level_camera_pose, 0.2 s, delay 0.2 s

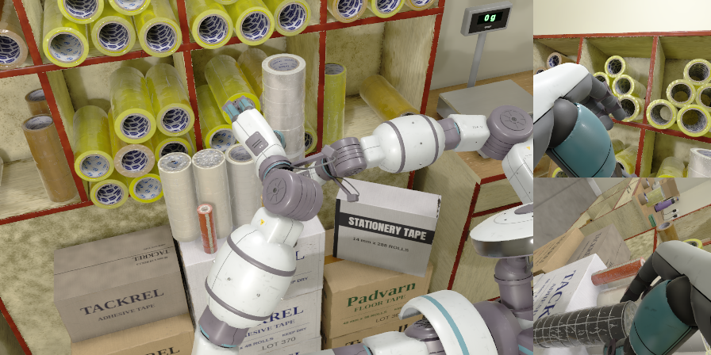R 26 1046 1143, -18 88 45, -96 -7 -25, 29, tips 22 23 153, 22 90 154, 8 56 78. L -39 649 962, 1 43 90, 69 65 -32, 78, tips 21 -6 153, 30 -106 155, 6 -102 154. Camera 2122, -2 64 77, 100 4 0
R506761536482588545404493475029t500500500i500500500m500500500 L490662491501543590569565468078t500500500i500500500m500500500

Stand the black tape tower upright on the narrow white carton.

R529762549482588543404494472014t501516498i502485497 L484673499504567574539567437062t500490500i500508500m500504500
